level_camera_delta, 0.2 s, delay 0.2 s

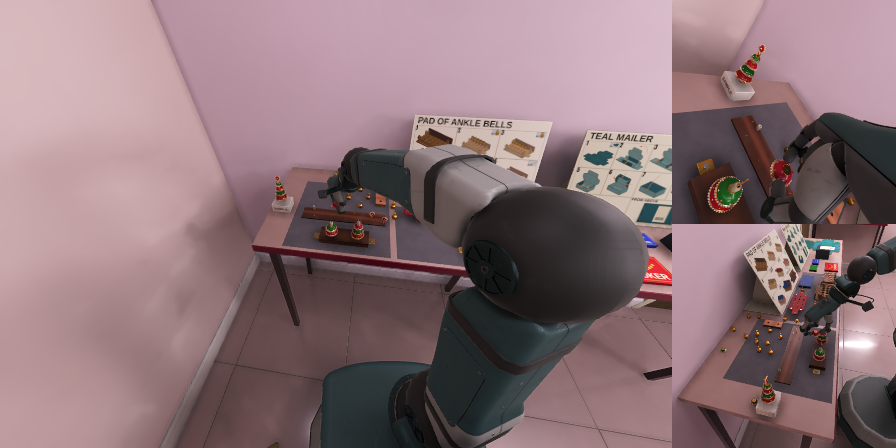R 2 461 529, 0 100 1, -31 -1 95, 15, tips 17 26 107, 18 66 108, 6 45 64. Base. Camera 579, 0 71 70, 100 0 0

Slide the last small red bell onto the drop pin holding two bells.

R483511476499496500485t500503499i501495498m500500500
